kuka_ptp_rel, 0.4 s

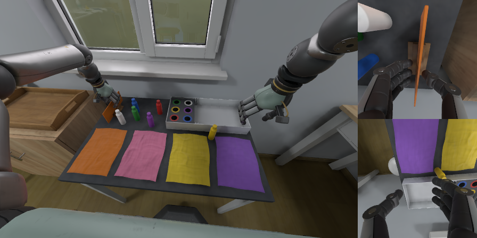R joints 149 45 -130 125 -70 25 73, 468 -246 231, 17 0 -98, 1 100 0, 62, tips 0 -41 145, 23 39 146, 0 39 146, -23 39 146. L joints 109 44 -126 62 -66 19 20, 671 460 74, 17 1 -99, 0 100 1, 20, tips 0 19 144, 23 -19 146, 0 -19 146, -23 -19 146. Torso joints 605. Base. Head 5 48. Camera 133 7 569, 66 6 -75, 9 -100 0

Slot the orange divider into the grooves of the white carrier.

R: GRIP(63.0)
L: GRIP(11.8)
L: SET_thumb({thumb_x 0.0, thumb_y -5.5, thumb_z 0.5})
L: SET_index({index_x 0.0, index_y 4.4, index_z 0.9})
L: SET_middle({middle_x 0.0, middle_y 4.4, middle_z 0.9})
L: SET_ring({ring_x 0.0, ring_y 4.4, ring_z 0.9})
